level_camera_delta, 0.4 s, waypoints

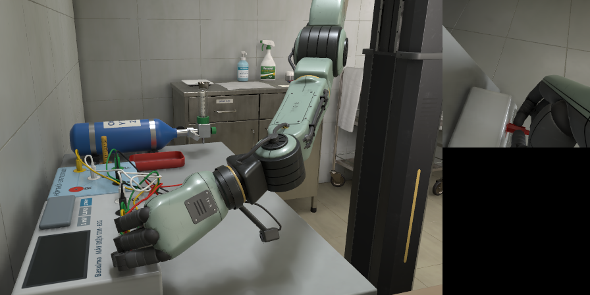R -142 303 495, -83 47 29, -37 -8 -93, 0, tips 18 43 128, 24 67 132, 8 55 76, -14 52 68. Base. Camera 385, 0 29 96, 100 0 0

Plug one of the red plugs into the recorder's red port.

R498495500501500499500t505507497i502492495m500500499r500500499 B500500500
